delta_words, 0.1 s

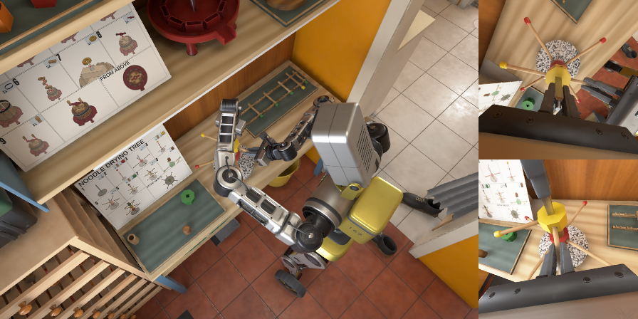R 18 1283 667, -69 64 33, 43 0 90, 9. L -55 1211 702, 0 100 0, 90 0 -43, 14. Base. Camera 1471, -2 90 44, 100 2 0

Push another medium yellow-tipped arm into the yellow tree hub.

R left 4 away 2 close 9 L right 1 down 3 near 1 tipaway 0 close 14 B500500500
